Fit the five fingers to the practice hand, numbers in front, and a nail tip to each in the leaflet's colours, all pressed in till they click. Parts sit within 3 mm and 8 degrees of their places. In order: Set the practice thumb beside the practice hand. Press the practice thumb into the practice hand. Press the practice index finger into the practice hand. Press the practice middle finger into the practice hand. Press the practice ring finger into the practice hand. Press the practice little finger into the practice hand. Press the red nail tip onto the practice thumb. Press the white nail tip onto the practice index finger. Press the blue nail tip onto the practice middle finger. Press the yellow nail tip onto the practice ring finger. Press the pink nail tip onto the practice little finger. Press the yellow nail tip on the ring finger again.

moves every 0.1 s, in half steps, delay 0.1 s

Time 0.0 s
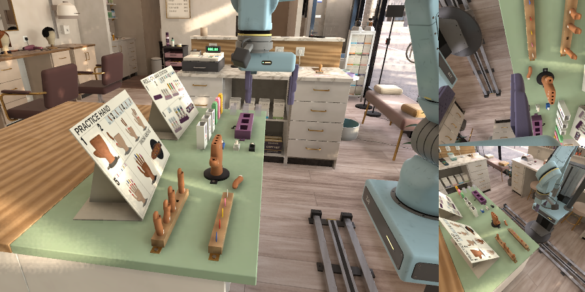C523 R518539397499600498400500510072e598475411

hold
R500494500
R500480500e500482500
R500464500e500464500
R500454500e500456500
R500454500e500458500
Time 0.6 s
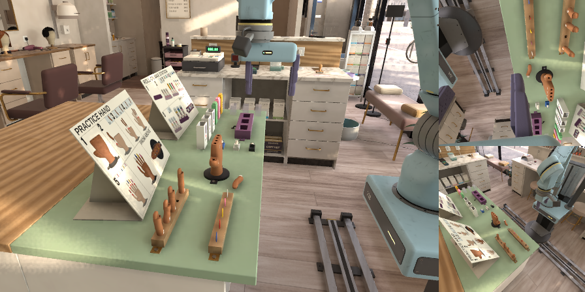C523 R518533397499600498400500510072e598471411

R500460500e500460500
R500474500e498464501
hold
hold
hold
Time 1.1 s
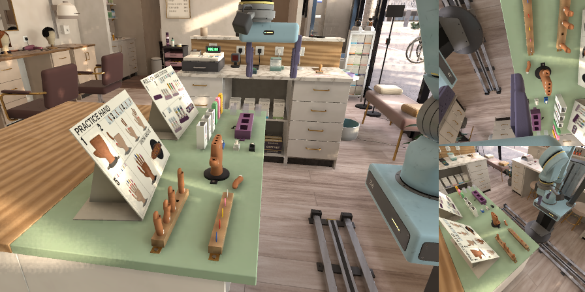C523 R518526397499600498400500510072e598461411

hold
hold
B500498500
B500488500
B500473500
B500459500
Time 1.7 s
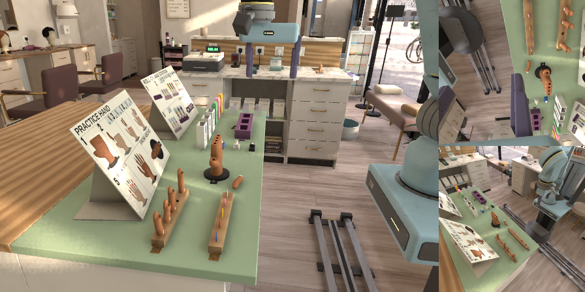C523 R518526399499600498400500510072e598462413

B500450500
B500448500
B500452500
B500462500
B500476500
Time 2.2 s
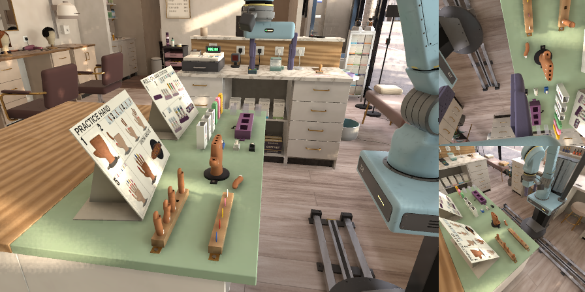C523 R522526424499600498400500510072e602462438

B500491500
hold
hold
hold
hold
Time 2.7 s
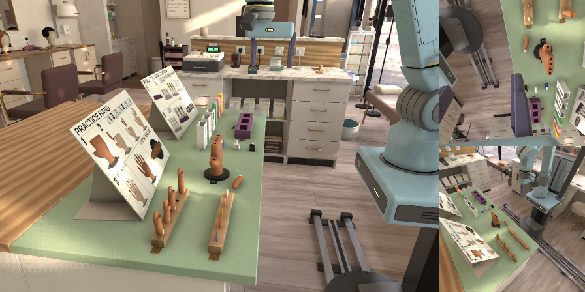C523 R523526430499600498400500510072e603462444

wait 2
R498502501
R494508501497500499500
R487514502496498497500
R482522504494498496500
R477528507490498494500e466516517
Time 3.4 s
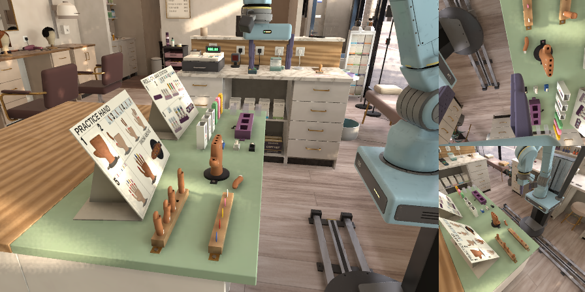C523 R521528431501600496400501509072e600463444

R471536510488496493500e456522524
R467542514486496494500e453526527
R463546516484498495500e450530534
R461548521481498494500e446534540
R460552527477498494500e445540547
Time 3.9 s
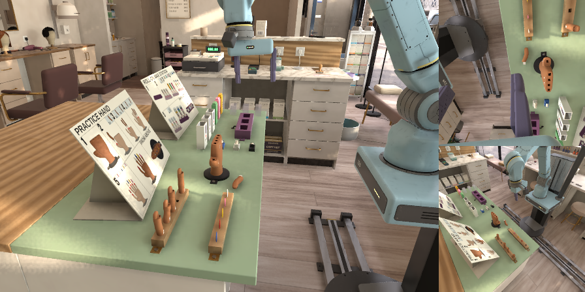C523 R514538433506599485400507506072e589469451

R461552530473498495500e448544557
R461552535472500498500e451548564
R460550540470502499500e455552571
R461546544469504500500e461554575
R464544549466504503500e468556580
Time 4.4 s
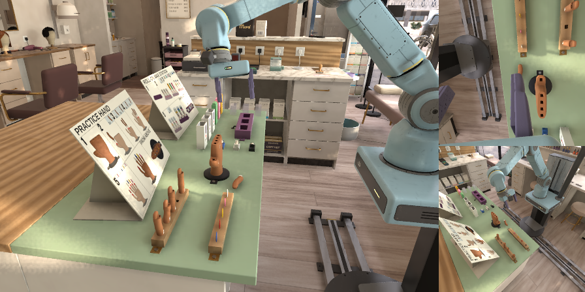C523 R503552442510592461401513503072e575481467

R467540554467506505500e477556580
R469532555468508507500e485556579
R474526555469508509500e492554578
R476522556471510510500e498552572
R478518555474510511500e503548565
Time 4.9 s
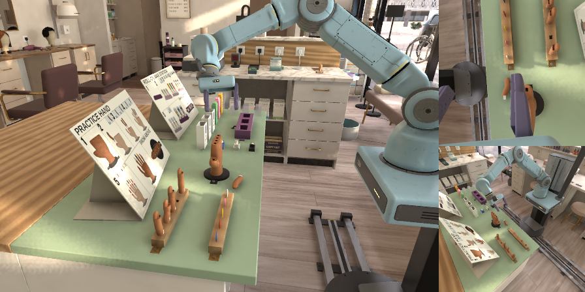C523 R494562457503576435401509505072e569497488

R483514551478510511500e505544560
R486510545480508510500
R490508538484508508500
R493506530487506506500
R497502521493504504500
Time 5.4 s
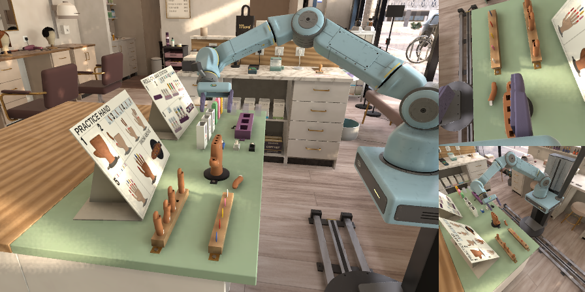C523 R489565470491561421401502513072e571508503

R498502510496502502500
hold
hold
hold
hold
R513500489500496500500
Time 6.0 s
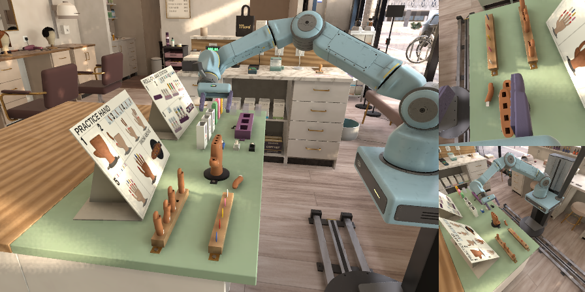C523 R489566473488557419401500514072e571510505

R525502479501490502500
R531506476502480504500
R528512480500468504500
R524516481500464504500
R523516484500464504500
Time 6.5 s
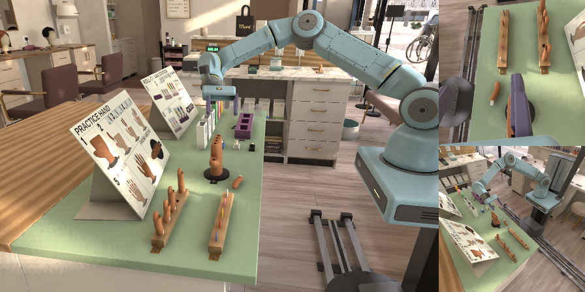C523 R496568468504558418400497493072e570511505

R522514487502464504500e479528495
R521516488502462504500
R518516487500462504500
R516514488500464504500
R518516491500464504500
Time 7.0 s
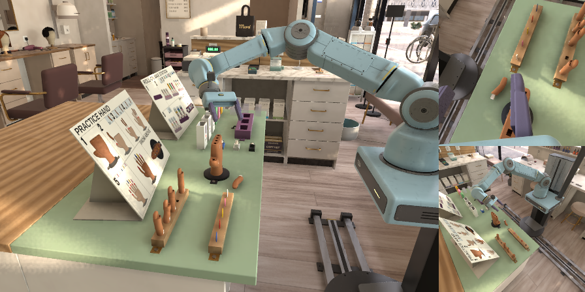C523 R501572465527559424408493462072e566517503

R516516492500464504500
R516516492502462504500
R516516492503462505500
R514516493501464506500
R513516496500464504500
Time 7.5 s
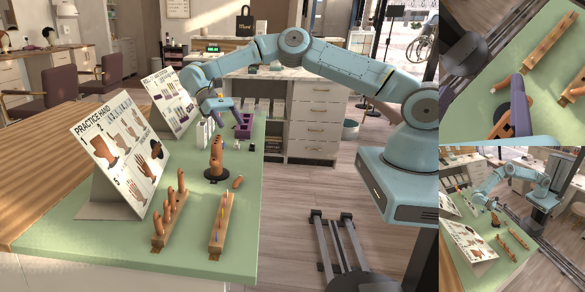C523 R505576462548561438427489432072e559522496

R513516494502464504500
R513516494502464504460
R512516496500462504460
R512518496500462504460
R512516496503464505467
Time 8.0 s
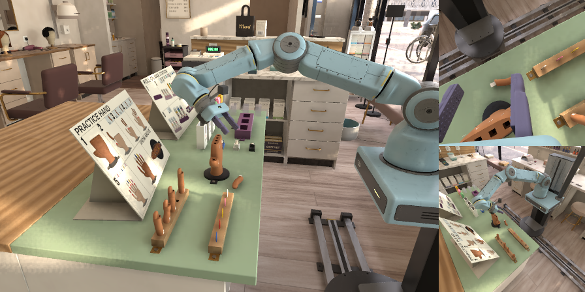C523 R509580461564564458455487412053e554525488

R512516496503464505500
R510516497500462504500
R508516498500464504500
R508516498501464506500e494498483
R508516498503462505500
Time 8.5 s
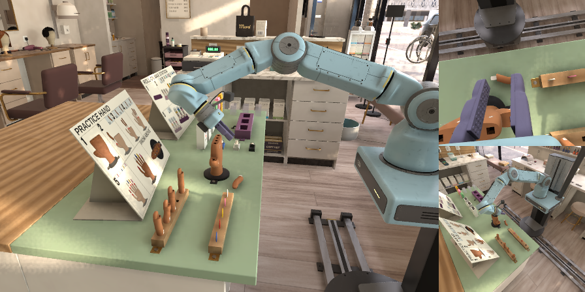C523 R512585461572568485492486401027e551525480

R508516498502464504500
R507516496500464504500
R506516499501464506500
R506518499501462506500
R505518497500464504500
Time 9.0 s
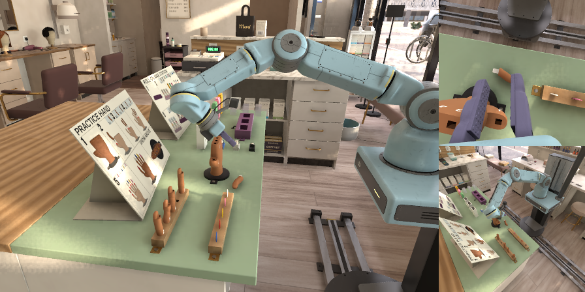C523 R514590460569572511528487405027e551522475

R505516497502464504500
R505518497501462506500e502490495
R505518497501464506500
R504518500501464506500
R504518496501464506500
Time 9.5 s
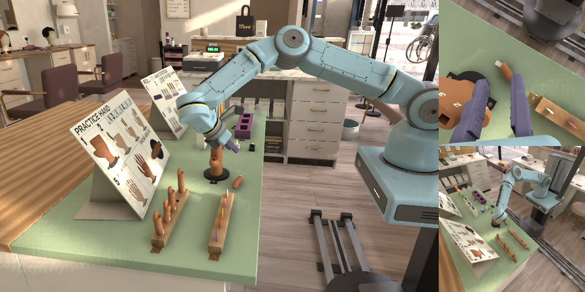C523 R515595460559574531556490418027e551520473

R505520497500464504500
R504520498502464504500
R503520496501464506500e502494499
R504520494501464506500e502496504
R504522496500464504500
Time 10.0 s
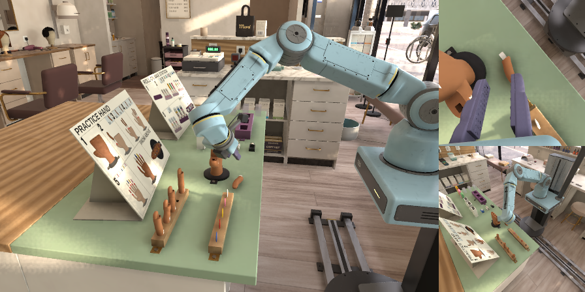C523 R516600459541576550581494442027e552517471

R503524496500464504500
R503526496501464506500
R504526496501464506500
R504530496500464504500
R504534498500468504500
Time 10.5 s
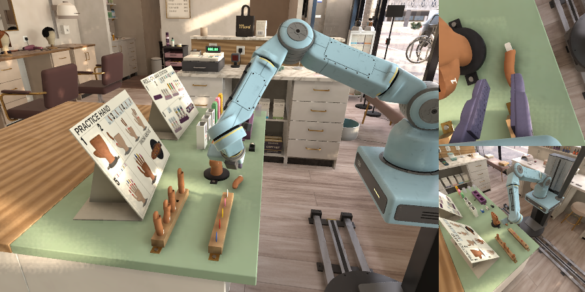C523 R517608457516577561597499477027e552516471

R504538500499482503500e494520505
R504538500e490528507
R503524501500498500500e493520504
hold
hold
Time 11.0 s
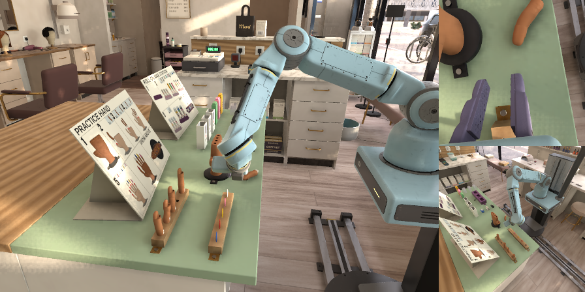C523 R518615457509577563599500485027e551520472

hold
R507498510496504502500
R513494518491508504500
R515492522483514506500
R516490519478518509500
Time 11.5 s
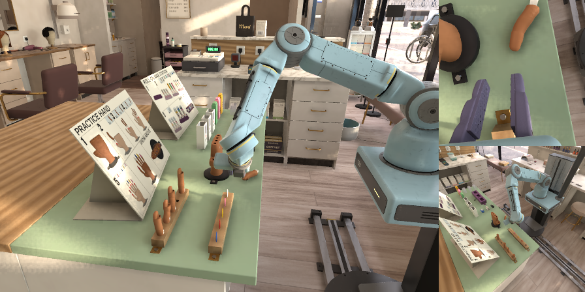C523 R520614460510581558598501481027e552519475

R517488516476518510500
R517488516476520510500
R514490515475520508500
R512492514473520509500e536506574
R512496516474520511500e539512574
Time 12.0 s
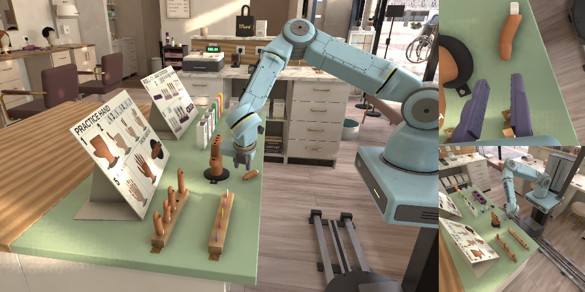C523 R524611465511594534592503461027e563516498

R514500520476520510500e540514572
R512506521475518508500
R510514520477516507500
R505522515483512506500
R504524509491508504500
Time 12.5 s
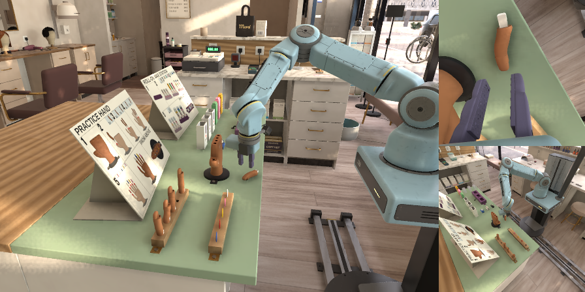C523 R527613470507599513585501448027e571520512

R502514504496504502500
hold
hold
R499516503
R499534503
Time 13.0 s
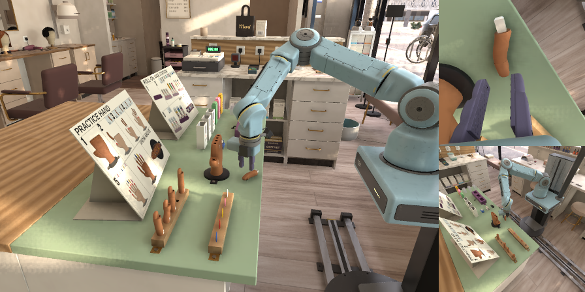C523 R527616470506599510584500445027e573523516

R498542501
R498540501e490534503
R499530503
R497520504
R496508502
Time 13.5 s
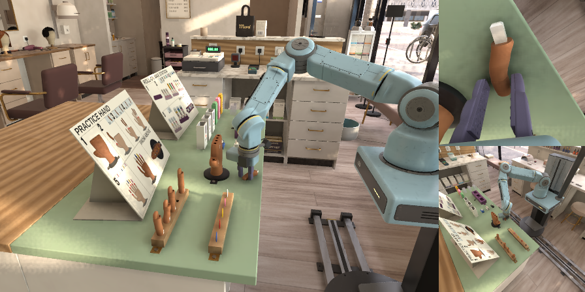C523 R527626471506599510584500445027e571530516

R496502502
hold
hold
R500500500500500500473
hold
hold
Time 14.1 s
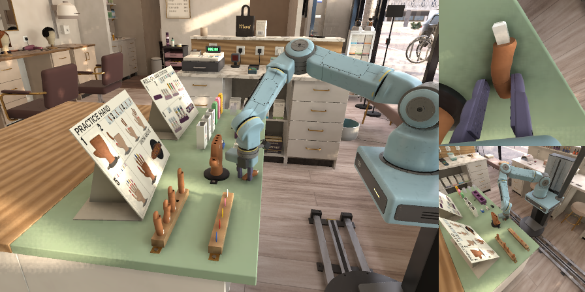C523 R526626471506599510584500445025e570531516

hold
hold
hold
R500492500
R500484500
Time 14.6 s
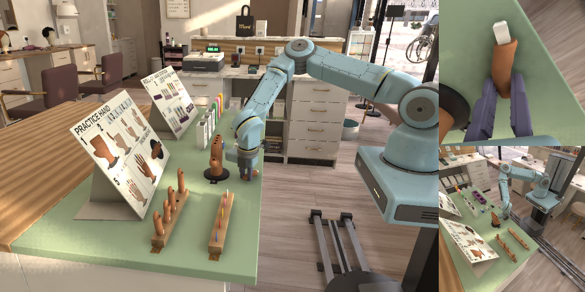C523 R526626471506599510584500445016e570531516

R499478503500508500500
R500476504500516500500
R500476509500526500500
R501480511500532500500
R500484513500534500500e513500513
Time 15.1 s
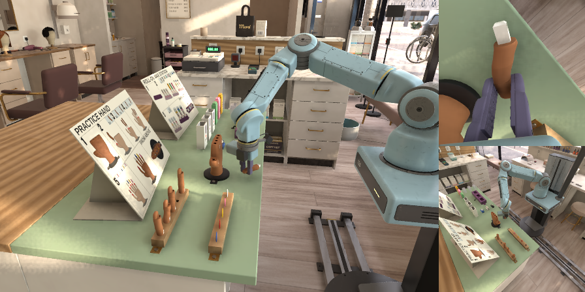C523 R526620473508599509575500433016e572527517

R500486513499536498500
R500490513499536498500
R498490514500536500500
R496492515500534500500
R496494515500534500500
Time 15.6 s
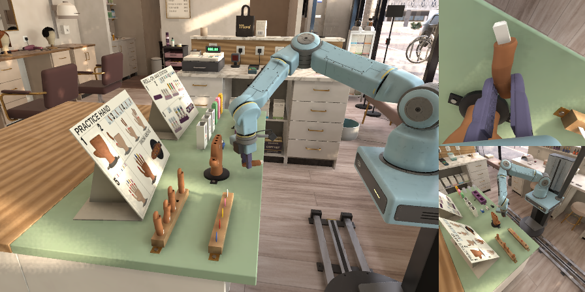C523 R526617477510599506548500412016e575526520

R498496514500534500500e508510512
R498496514500536500500e512510516
R496498515500536500500
R495500513500534500500
R495500513500534500500
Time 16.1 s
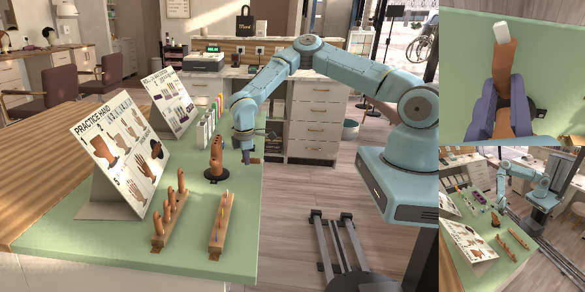C523 R525616481512599502516500401016e578528523

R496500515500536500500
R496502515500536500500e508512512
R496504515500536500500e508514512
R496506515500536500500e507512510
R495506513500534500500e507512510
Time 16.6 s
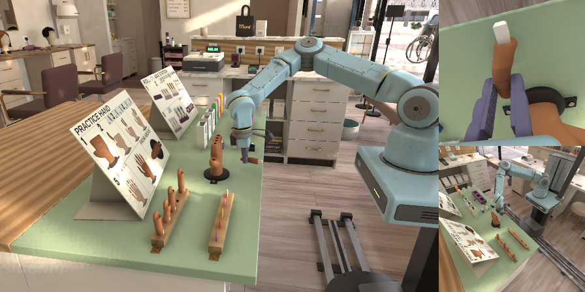C523 R524616485512599498482500402016e580530525

R495508513500534500500e507512510
R496510515500536500500e507514510
R496510515500534500500e507514510
R495512513500536500500e507516510
R495516513500536500500e506514508
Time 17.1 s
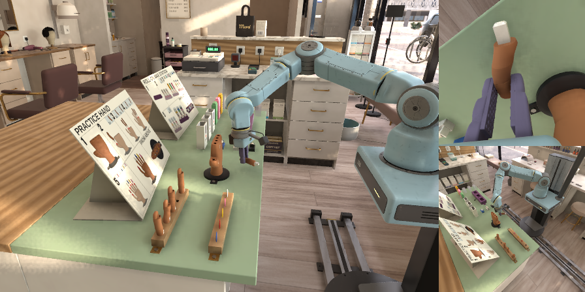C523 R523619489510599494450500413016e582534528

R497520513500532500500e507520510
R498524510500522500500
R499526507500514500500
R499522503
R498514501500502500500
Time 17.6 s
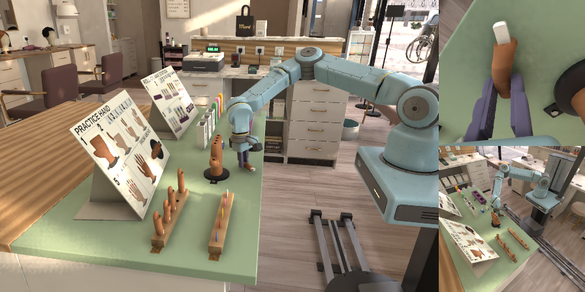C523 R522625491509599492432500427016e583539530

R499508498
hold
R500500500
R500500500
R500500500500500500510
hold
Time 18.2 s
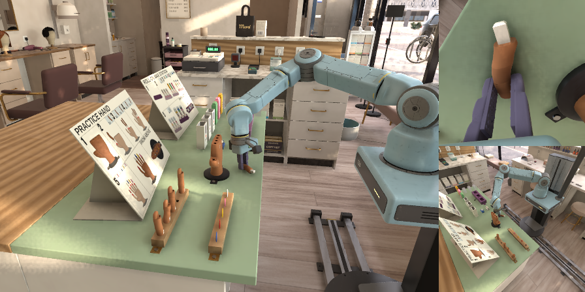C523 R522626491509599492432500427016e583540530

hold
hold
R500500500499500498500
R499498498491500491500
R496496496481500480500
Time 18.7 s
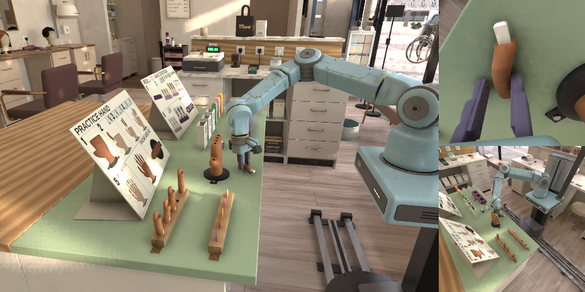C523 R522626491510599491432500427026e582541530

R496496497479500475500
R499498498476500474500
R502498499476500474500
R502500499477500476500e480534487
R503500496477500476500
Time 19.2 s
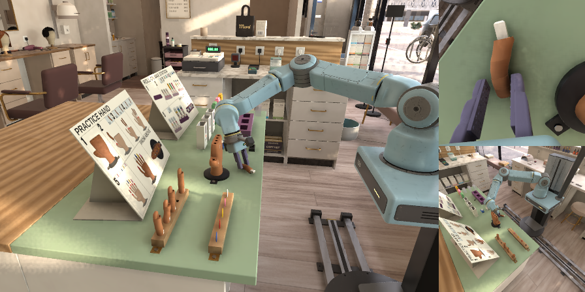C523 R522625491532590470432500427026e577548526

R504498498477500476500
R504498498479500475500
R501500497478500473500
R501500497476500474500
R502498499477500476500
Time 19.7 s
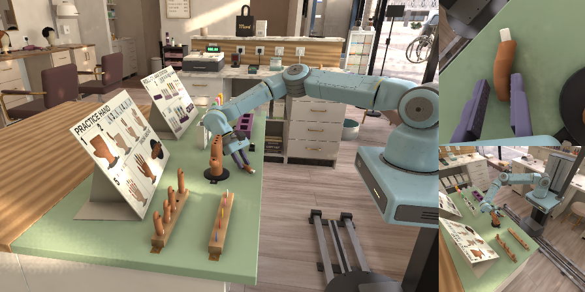C523 R523625490550573454432500427026e571554521

R503498501476500474500
R498496501479500475500
R497498499487500487500
R500498500
hold
